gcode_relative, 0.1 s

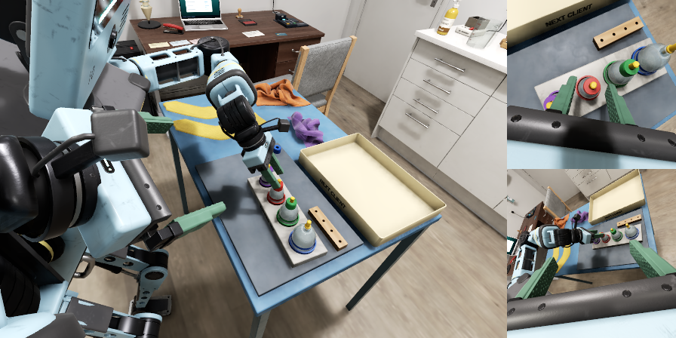R 317 -167 420, 58 64 -50, 49 -77 -41, 110. L 508 97 118, 53 -19 -82, -34 -94 0, 45. Base. Camera 356 -393 638, 12 70 -70, 99 -11 7

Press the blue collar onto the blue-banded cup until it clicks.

T2 G91 G1 X-0.5 Y10.5 Z8.4 A0.0 B0.0 C0.9 S44.7
